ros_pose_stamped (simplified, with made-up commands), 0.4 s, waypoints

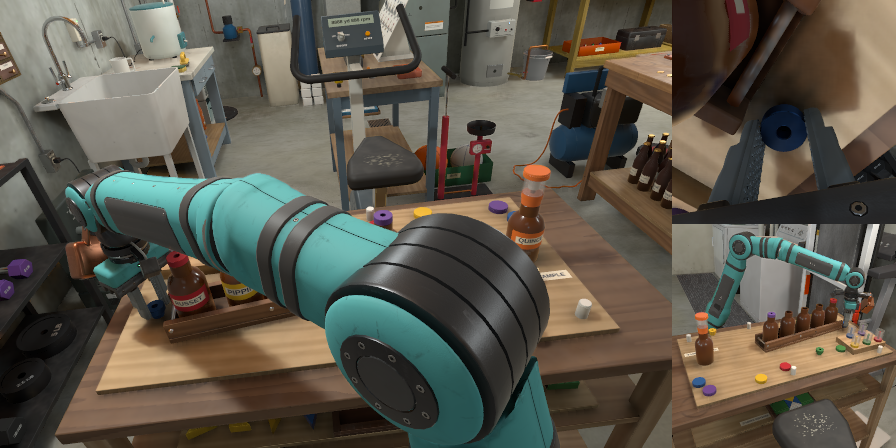R 445 655 38, 0 0 -100, -93 38 0, 31. Camera -32 201 553, 81 18 -56, 15 -98 -8
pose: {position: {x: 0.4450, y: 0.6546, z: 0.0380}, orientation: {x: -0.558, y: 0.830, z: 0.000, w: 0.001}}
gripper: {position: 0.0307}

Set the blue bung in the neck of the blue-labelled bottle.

pose: {position: {x: 0.4453, y: 0.6550, z: 0.0506}, orientation: {x: -0.558, y: 0.830, z: 0.001, w: 0.001}}
gripper: {position: 0.0004}
